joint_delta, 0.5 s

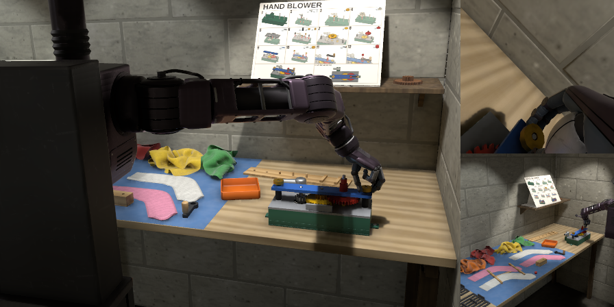R joints 88 62 -116 64 61 -69 105, 494 -550 111, 0 -1 -100, 3 -100 1, 19, tips 3 24 103, 21 54 105, 8 56 105, -8 35 47, -18 35 43. Torso joints 707. Base. Camera -730 -497 579, 93 24 -29, 24 -97 -4

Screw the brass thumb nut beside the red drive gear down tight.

R501518502520488527471525t505487501i500514500m499512500r500499503l500500502 B500500500
